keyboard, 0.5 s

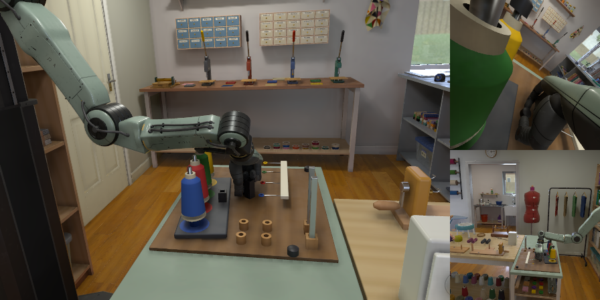R 35 415 863, 1 100 5, 30 -5 95, 8, tips 22 36 128, 24 74 131, 8 52 83, -13 48 74. Camera 1282, -1 31 95, 100 4 0

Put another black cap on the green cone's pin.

> a1 r47 x8 index 0 -1 0 middle 0 1 -4 ring 0 2 -4
